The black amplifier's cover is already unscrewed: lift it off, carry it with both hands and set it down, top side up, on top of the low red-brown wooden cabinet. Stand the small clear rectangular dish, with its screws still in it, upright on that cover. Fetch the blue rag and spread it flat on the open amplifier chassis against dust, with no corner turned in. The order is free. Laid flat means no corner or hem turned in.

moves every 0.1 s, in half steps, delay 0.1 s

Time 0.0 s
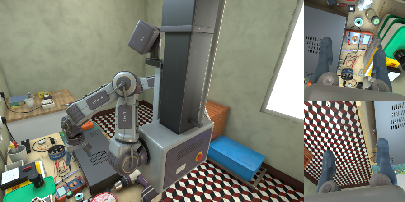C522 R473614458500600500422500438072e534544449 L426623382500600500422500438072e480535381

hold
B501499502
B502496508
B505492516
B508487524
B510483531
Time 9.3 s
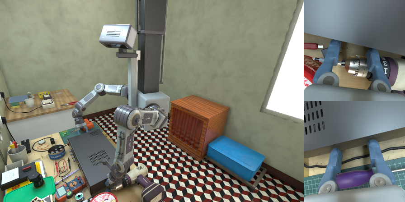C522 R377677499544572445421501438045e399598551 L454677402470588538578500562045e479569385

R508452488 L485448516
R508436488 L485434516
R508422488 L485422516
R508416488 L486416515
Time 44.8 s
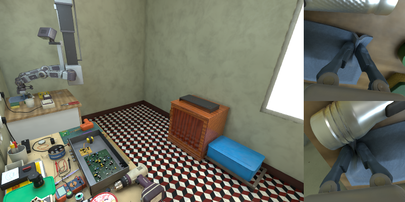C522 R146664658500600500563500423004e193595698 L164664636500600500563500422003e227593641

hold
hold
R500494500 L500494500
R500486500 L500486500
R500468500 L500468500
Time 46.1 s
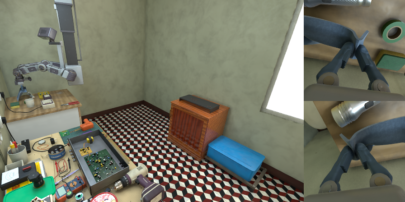C522 R150635658500600500561500421004e196573700 L167635636500600500561501421003e234567641

R610402513502518499500e526394557 L596402504500518500500
R614414515502518499500e524404561 L597414505500518497500
R605424514502518499500e529418557 L589426505500518497500
R584442512502514499500e525440541 L572442504500514497500
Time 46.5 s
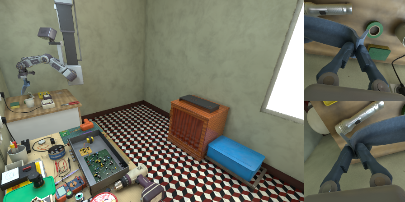C522 R166620660500600500553500415004e200557709 L181620636499600500554501416003e248549640

R560458508502510499500e522460528 L552458502502510499500
R535476504e514478517 L530476501502506499500
Re509488508 L514488501
hold
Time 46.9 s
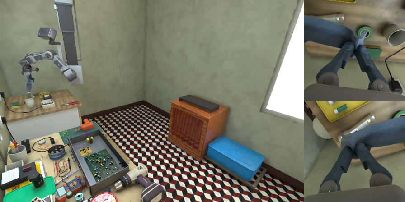C522 R176613661500600500549500413004e203552713 L189613636499600500549501413003e255544640

hold
hold
hold
R500500500
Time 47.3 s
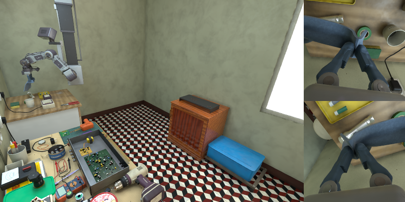C522 R176613661500600500549500413004e203552713 L190613636500600501549501413003e255544640

B499503500
B498506500
B497511501
B497515502
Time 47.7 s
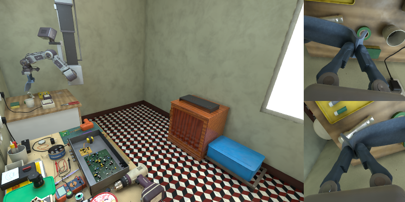C522 R177613660500600500549500413004e204552712 L190613636500600501549501413003e256544639

B496519502
B494523502
B493527502
B492530503
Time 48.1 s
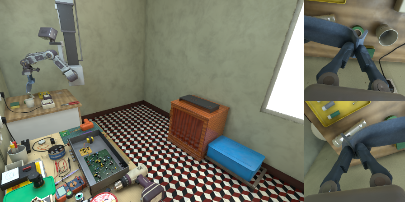C522 R183613653500600500549500413004e211552703 L197613628500600501549501413003e263544631

B492534503
B491538504
B490541504
B489545504
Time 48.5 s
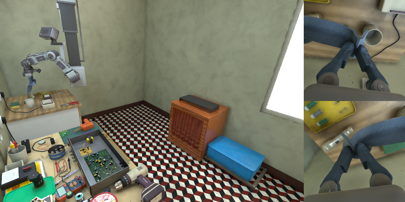C522 R194613641500600500550500413004e222552691 L208613616500600501550501413003e275544619

B488548504
B487551505
B487554505
B486557505
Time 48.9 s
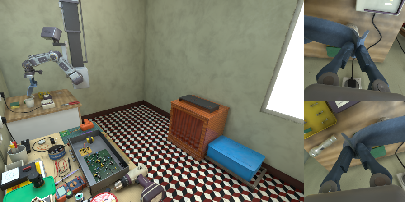C522 R207613626500600500551500414004e233552679 L221613602500600501551501414003e286544607

B485560505
B484562506
B484565506
B484567506
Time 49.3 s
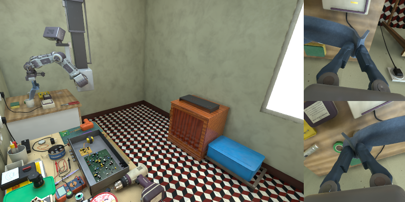C522 R228613604500600500552500415004e256552654 L243613580500600501553501415003e311544584

B483568506
B483570507
B482572507
B482573507
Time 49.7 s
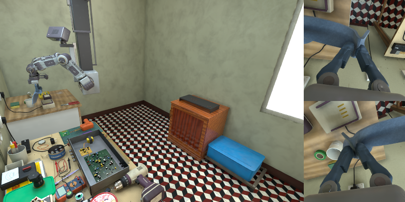C522 R250613581500600500554500416004e277552631 L266613557500600501554501416003e333544562

B481574507
B481575507
B481576507
B481576507
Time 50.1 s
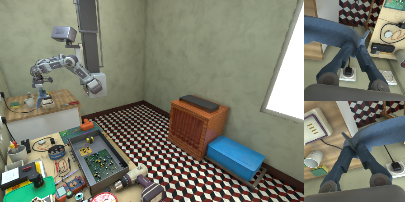C522 R275613557500600500556500417004e301552607 L291613534500600501556501417003e358544539

B481576507
B481576507
B481576507
B482576507
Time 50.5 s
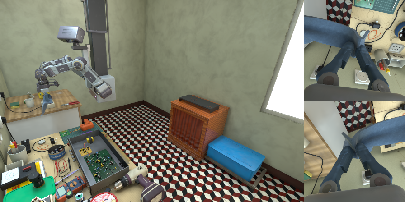C522 R300613532500600500557500418004e325552584 L317613510500600501558501418003e384544517

B482575507
B482574507
B482573507
B482572507
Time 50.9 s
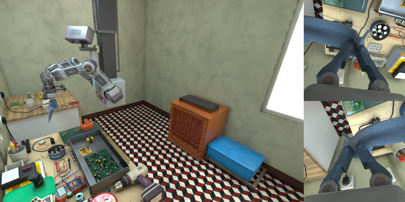C522 R323613512500600500559500419004e343552567 L339613489500600501559501419003e403544501

B482570506
B483568506
B484566506
B484564506
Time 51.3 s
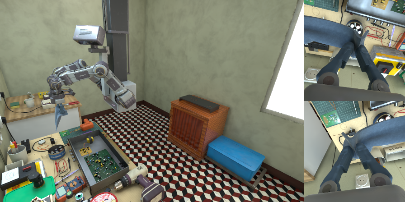C522 R347613490500600500560500420004e367552546 L364613468500600501560501420003e428544481

B484562506
B485560506
B486557505
B487554505
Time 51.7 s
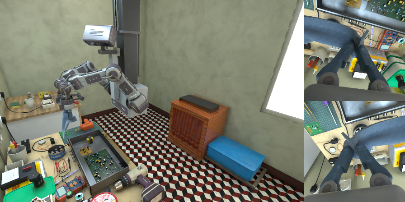C522 R369613472500600500562500421004e388552527 L387613450500600501562501421003e450544464

B488550505
B488547504
B489544504
B490541504
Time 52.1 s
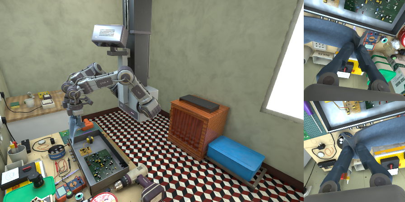C522 R387613457500600500563500422004e405552512 L405613435500600501563501422003e469544450

B491538504
B492534503
B493530502
B494526502
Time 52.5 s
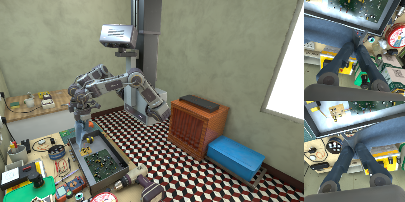C522 R403613444500600500564500423004e421552499 L421613423500600501564501423003e485544437

B494522502
B495518502
B496514501
B498510501
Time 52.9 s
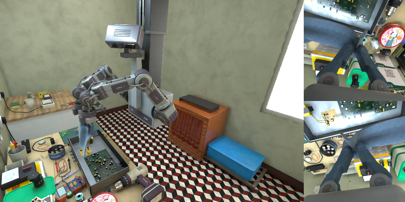C522 R410613439500600500564500423004e426552495 L428613418500600501564501423003e491544433

B499506501
hold
hold
hold
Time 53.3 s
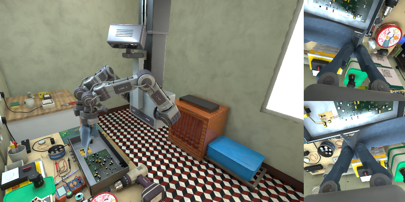C522 R412613437500600500564500423004e429552493 L430613416500600501564501423003e493544431

hold
hold
R499512498 L497512500
R495526497 L493526498
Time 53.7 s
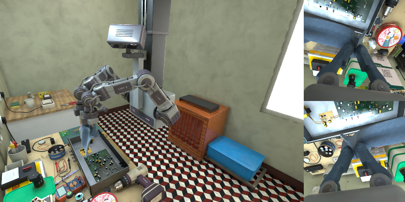C522 R412613437500600500564500423004e429552493 L430613416500600501564501423003e493544432

R488550495500502500500 L488550495500502500500
R483574493 L481572490
R478596493 L477596488
R478612493500502500500 L477612488500502500500
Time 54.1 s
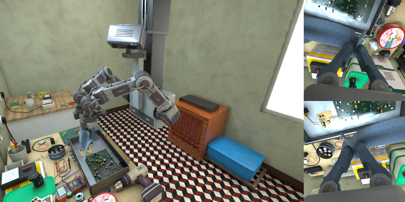C522 R410621436500600501564500423004e424556492 L428621415500600501564501423003e488548430

R485618498 L483618493
R494616502498502501500 L493618501497502500500
R506608510 L508610509498502501500
R519600518 L520600517
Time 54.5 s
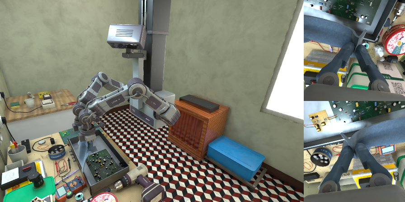C522 R408640436500600501563501422004e418565490 L425639414500600500563500422003e481556427

R531592526 L531592523
R540586531 L539586530
R544578536 L544580536
R548574537 L547574539e491516492
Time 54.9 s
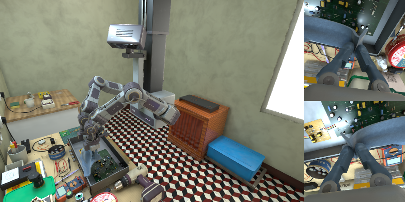C522 R412655440500600500563501422004e413571491 L430654418500600500562500422003e479560426

R551566540 L548566540e494516487
R551558540 L551558540e494516487
R548548540e481526509 L550548539
R547538539 L548538537
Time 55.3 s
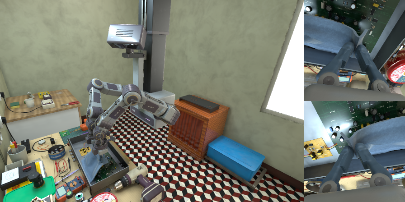C522 R419664445500600500563500422004e411574491 L437664423500600500562500422003e478562425

R543530534 L543530534e498506494
R538522528 L538522531e499508487
R528516523 L528516523e501508486
R520510517 L520510517
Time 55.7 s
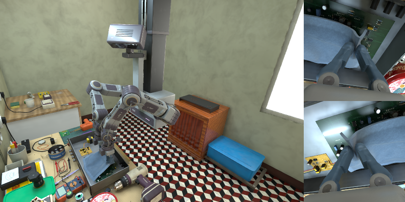C522 R427670451500600500563500422004e409578492 L445670430500600500562500422003e477563423

hold
hold
hold
hold
